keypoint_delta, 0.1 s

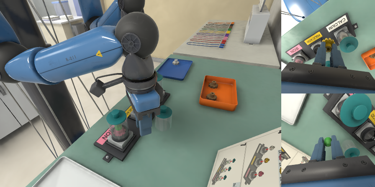R -12 291 265, 0 100 0, -33 0 95, 20. L -22 253 498, 2 100 -1, 96 -2 29, 16. Base. Camera 403, -4 58 82, 100 7 0

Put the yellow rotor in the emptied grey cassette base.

R500500499494500520507500482 L497517449480501497511500507 B500500500
